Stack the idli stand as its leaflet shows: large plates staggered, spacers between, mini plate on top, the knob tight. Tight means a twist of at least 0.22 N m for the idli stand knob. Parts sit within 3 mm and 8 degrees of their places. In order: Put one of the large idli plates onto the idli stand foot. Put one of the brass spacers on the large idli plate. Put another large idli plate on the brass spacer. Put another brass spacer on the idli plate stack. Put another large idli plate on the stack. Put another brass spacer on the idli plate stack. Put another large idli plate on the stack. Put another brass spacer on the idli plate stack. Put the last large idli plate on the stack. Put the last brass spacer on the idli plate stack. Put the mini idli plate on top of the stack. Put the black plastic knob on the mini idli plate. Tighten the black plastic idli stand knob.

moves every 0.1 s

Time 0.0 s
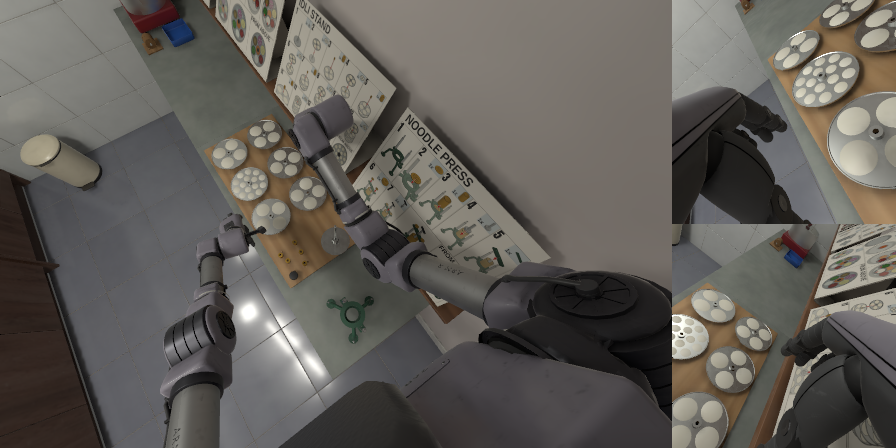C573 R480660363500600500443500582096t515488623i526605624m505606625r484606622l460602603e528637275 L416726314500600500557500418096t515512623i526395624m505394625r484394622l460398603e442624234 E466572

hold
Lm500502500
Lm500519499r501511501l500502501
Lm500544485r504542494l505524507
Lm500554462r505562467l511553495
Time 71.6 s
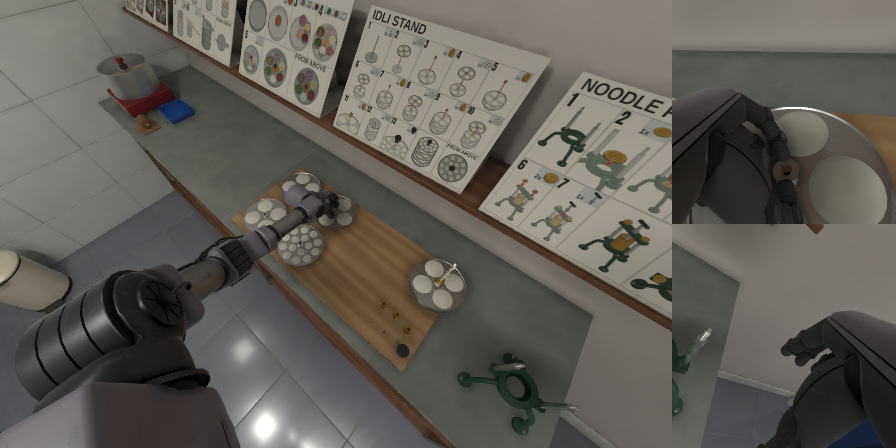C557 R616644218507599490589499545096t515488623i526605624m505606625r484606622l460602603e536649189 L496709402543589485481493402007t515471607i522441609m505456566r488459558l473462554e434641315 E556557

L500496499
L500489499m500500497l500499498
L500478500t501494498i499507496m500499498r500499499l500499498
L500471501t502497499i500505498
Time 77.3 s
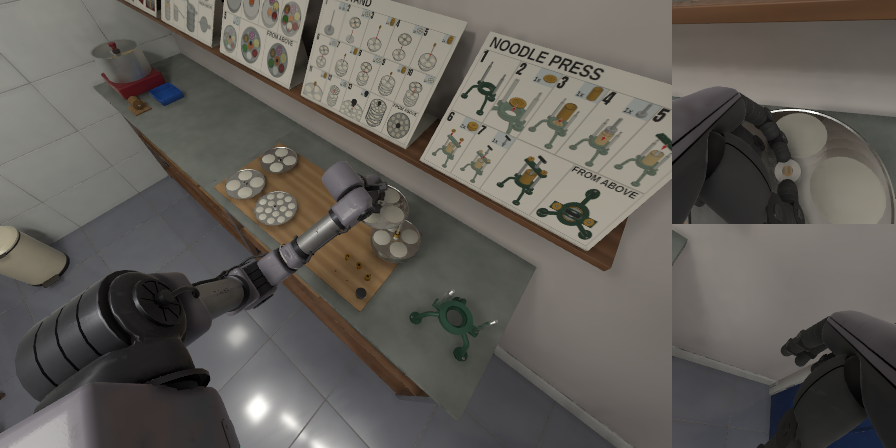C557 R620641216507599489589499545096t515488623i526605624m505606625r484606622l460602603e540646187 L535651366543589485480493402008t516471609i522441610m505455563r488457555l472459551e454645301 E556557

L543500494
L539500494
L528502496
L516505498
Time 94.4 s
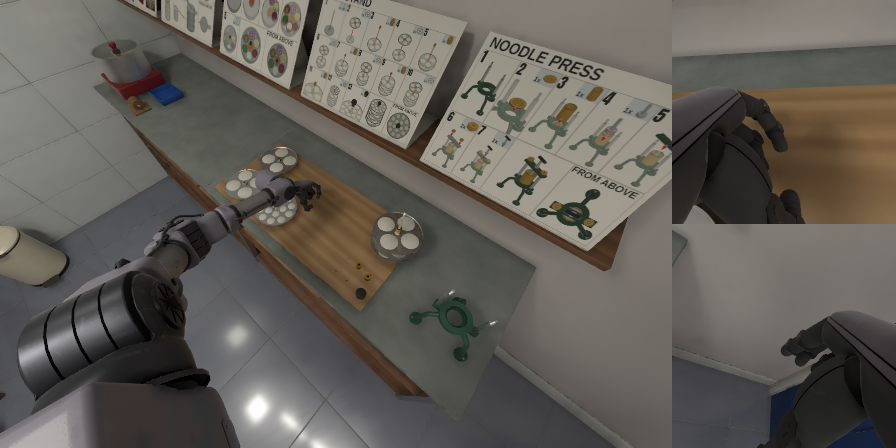C557 R620641216507599490589499545096t515488623i526605624m505606625r484606622l460602603e540646187 L480695401541589479466493406021t515479608i523429610m505457574r489460566l473462559e414626319 E556557

B500506500
B500515500
B500526500
B500538500
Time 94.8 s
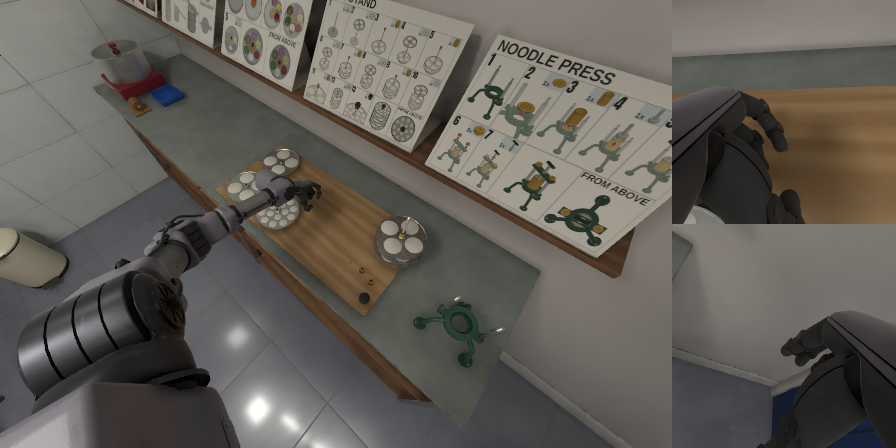C557 R618644216507599489589499545096t515488623i526605624m505606625r484606622l460602603e539649186 L479698401541589479466493406021t515479608i523429610m505457574r489460566l473462559e414629319 E556557

B500547500
B500556500
B500561500
B500568499
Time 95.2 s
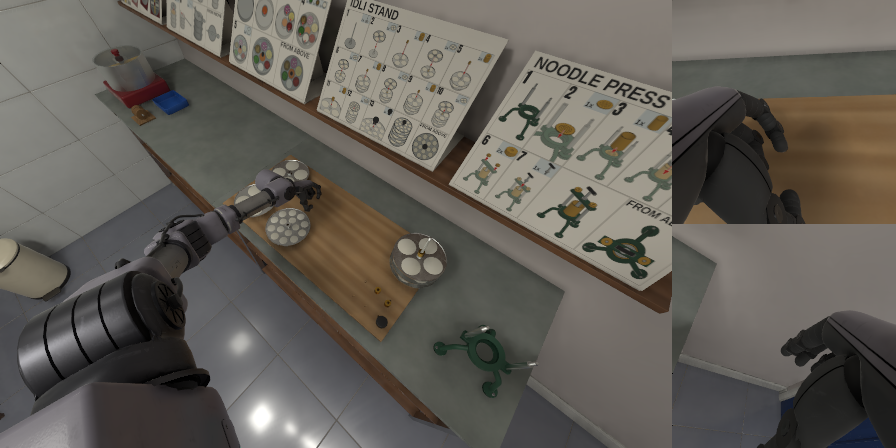C556 R620640223507599489589499545096t515488623i526605624m505606625r484606622l460602603e542645191 L481694408541589479466493406021t515479608i523429610m505457574r489460566l473462559e417625324 E556557

B500570499
B500570500
B500571500
B500569500
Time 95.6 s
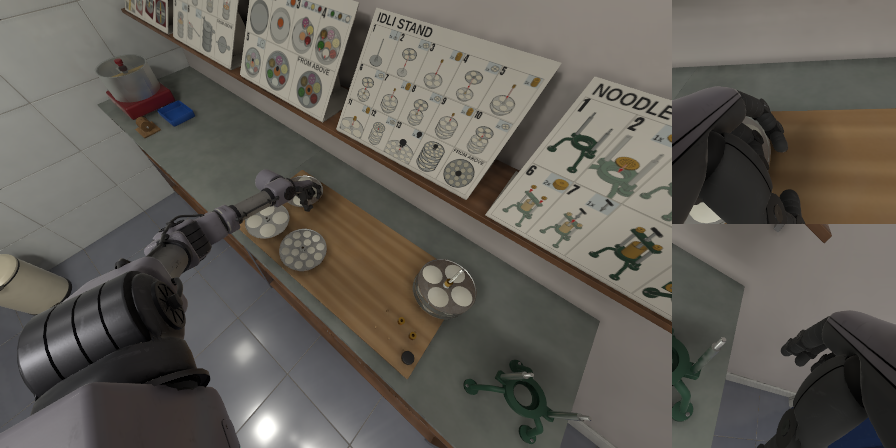C556 R620639222507599490589499545096t515488623i526605624m505606625r484606622l460602603e542644189 L480693407541589479466493406021t515479608i523429610m505457574r489460566l473462559e417624322 E556557

B500565500
B500559500
B500550499
B500542499
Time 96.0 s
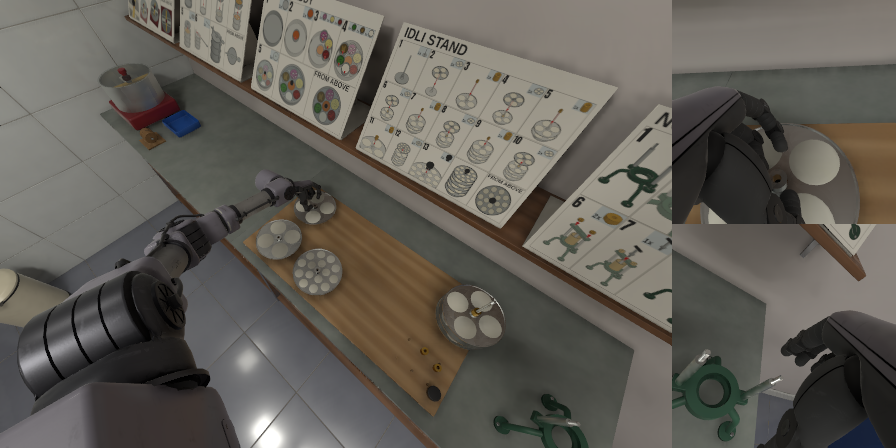C557 R622643217507599490589499545096t515488623i526605624m505606625r484606622l460602603e542648187 L482697401541589479466493406021t515479608i523429610m505457574r489460566l473462559e416628319 E556557

B500532500
B500521500
B500510500
hold
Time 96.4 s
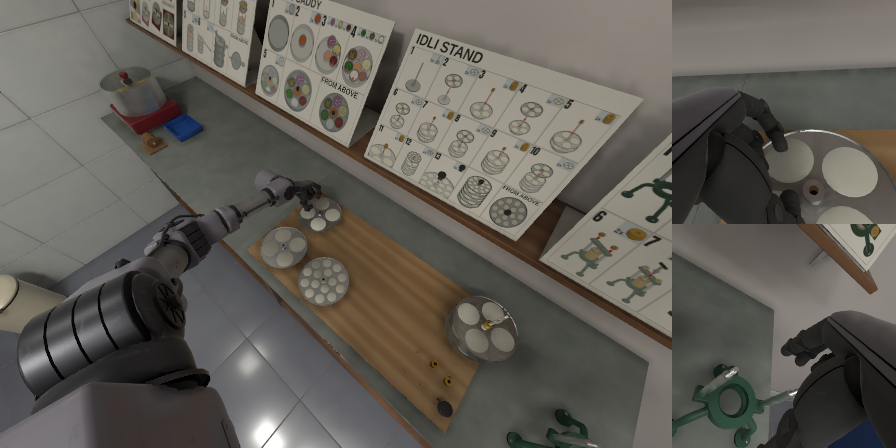C557 R620642217507599490589499545096t515488623i526605624m505606625r484606622l460602603e540647187 L479695402541589479467493406021t515479608i523429610m505457574r489460566l473462559e414626319 E556557

hold
hold
hold
hold
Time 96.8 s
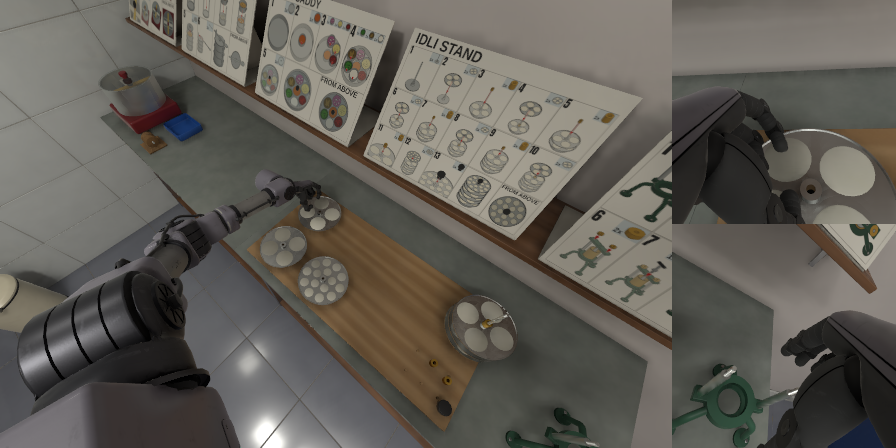C557 R620642217507599490589499545096t515488623i526605624m505606625r484606622l460602603e540647187 L480695402541589479467493406021t515479608i523429610m505457574r489460566l473462559e414627320 E556557

hold
L503506497
L507512495
L510518493
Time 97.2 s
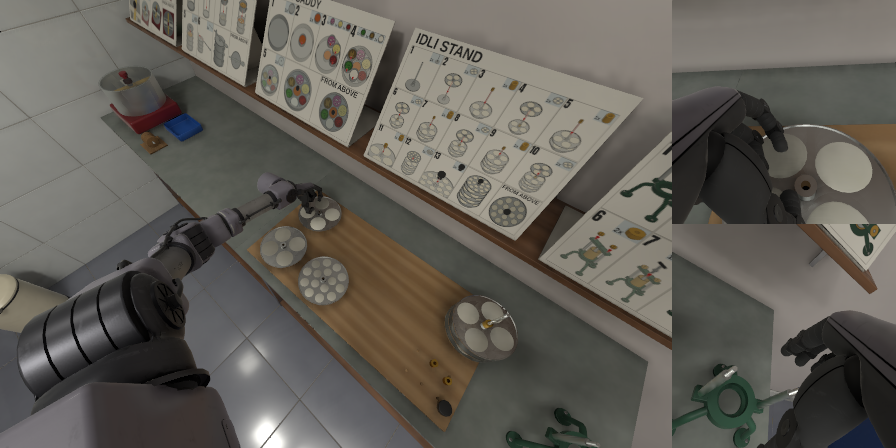C557 R620642217507599490589499545096t515488623i526605624m505606625r484606622l460602603e540647187 L481697401541589479467493406021t515479608i523429610m505457574r489460566l473462559e416628319 E556557

L511521492t501498500i500502500
L507520495i500502499
L504515497t501495499i500505498m500500498r500500498l500500499
L501510500t500501500i500501500m500499500r500501500l500500501
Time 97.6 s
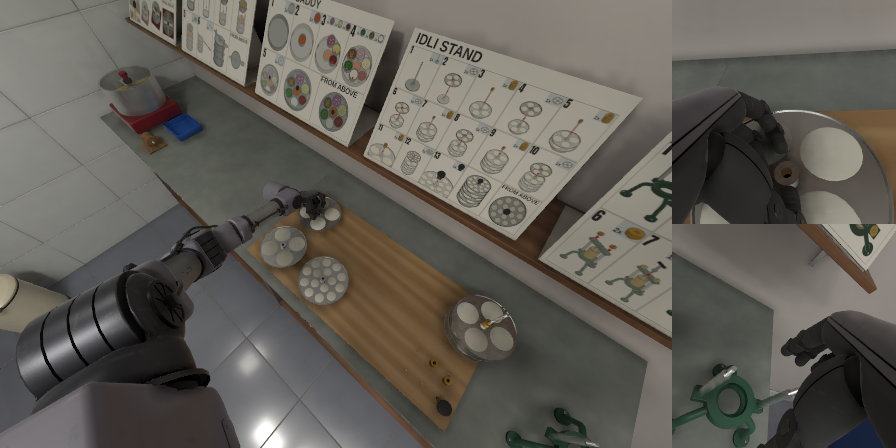C557 R620642217507599490589499545096t515488623i526605624m505606625r484606622l460602603e540647187 L484705398541589479467493406016t516476608i523432608m505457573r489460565l473462559e422633317 E556557

L500507500t500498500i500502500m500500499r500500499l500500499
Lt499501501i500498501m500500501r500500501l500500501
hold
L499501500500500501500t499500501i500501501
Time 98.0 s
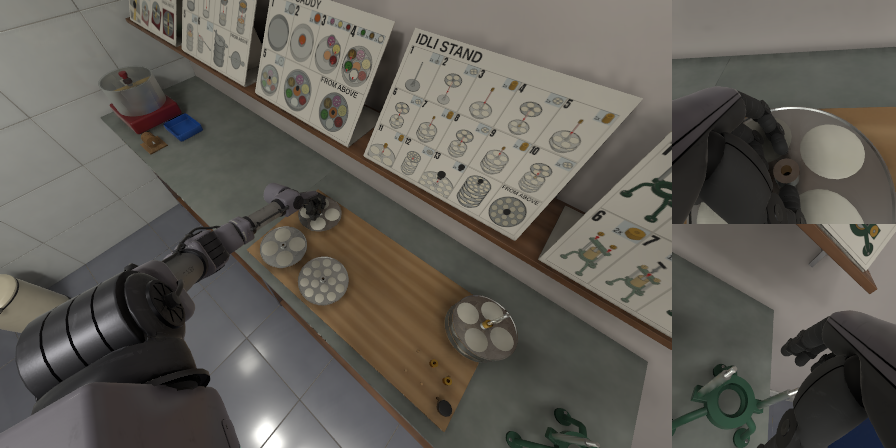C557 R620642217507599490589499545096t515488623i526605624m505606625r484606622l460602603e540647187 L484706399541589479467493406017t516476608i523431609m505457574r489460566l473462560e423633316 E556557

Lt500496501i500504501
Li500504500
Lt499496500i499505500
Li499505500
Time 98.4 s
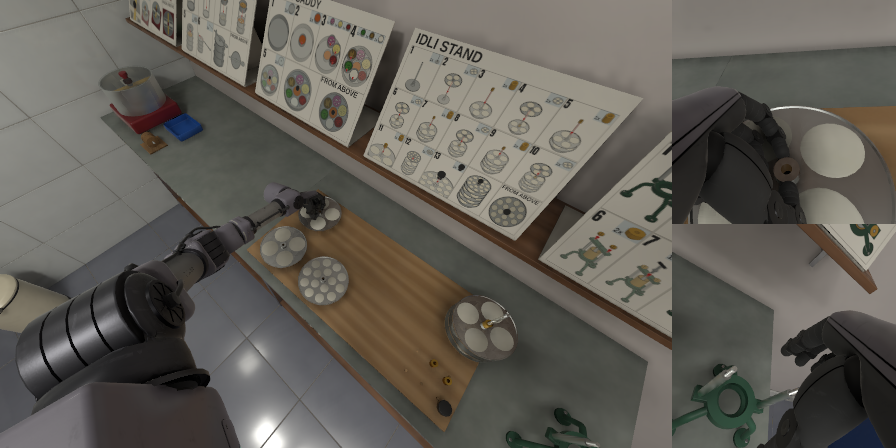C557 R620642217507599490589499545096t515488623i526605624m505606625r484606622l460602603e540647187 L484706399540589479467493406011t516473608i522436609m505456574r489460566l473462560e423633316 E556557

Lt499498500i500505500
Lt499498500i500500501
Lt500501500i500501500
Lt500499499i500503498r500500499l500500499
Lt500496499i499507497m500500497r500500497l500500497
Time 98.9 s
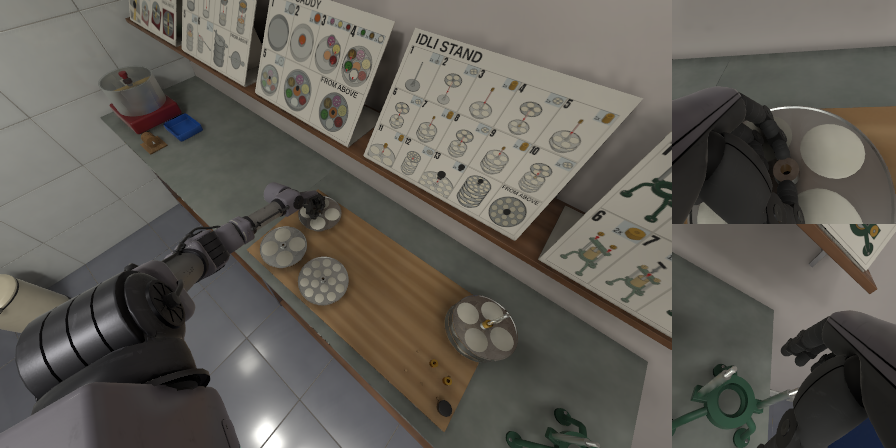C557 R620642217507599490589499545096t515488623i526605624m505606625r484606622l460602603e540647187 L484706399540589479467493406009t516472608i522439609m505456574r489460566l473462560e423633316 E556557

Lt500493498i499508496
L500501499m500500497r500500497l500500497
Lt500492498i499508497m500500497r500500497l500500498
Lt501492498m500500497l500500498
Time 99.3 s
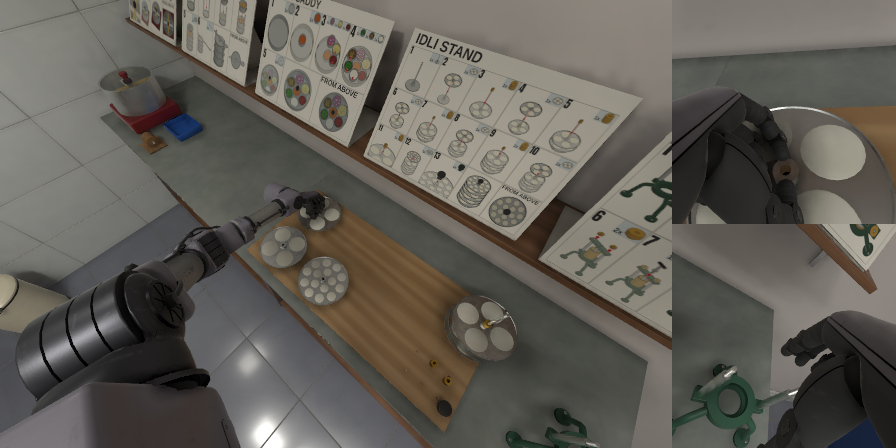C557 R620642217507599490589499545096t515488623i526605624m505606625r484606622l460602603e540647187 L484706399540589479467493406007t516471607i522441609m505456570r489460562l473462556e423633316 E556557

Lm500500497r500500497l500500498
L500501499m500500497l500500498
L500496499m500500497r500499497l500499498
L500489499
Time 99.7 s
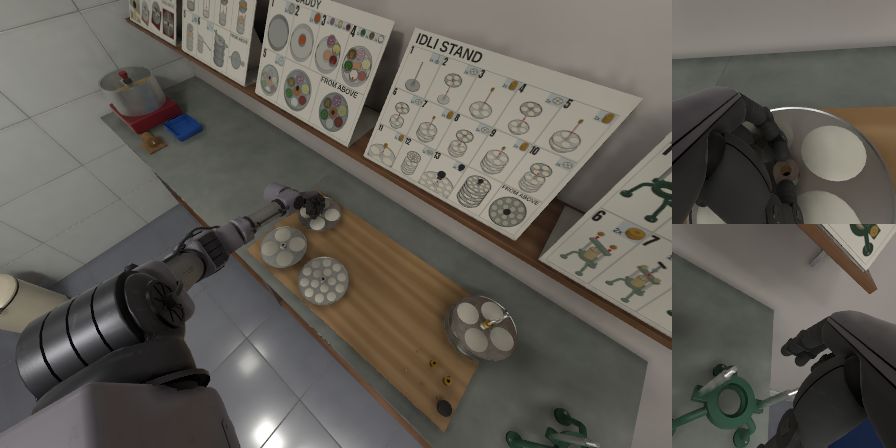C557 R620642217507599490589499545096t515488623i526605624m505606625r484606622l460602603e540647187 L484706398540589479467493406007t515471608i522441610m505456566r489460558l473462553e423633316 E556557

L500478500t501493498i499507496m500500497r500499498l500499498
L500472501t501496499i500505497m500499498r500499498
L499473501i500504498r500498499l500499499
L500481500i500505497r500499500
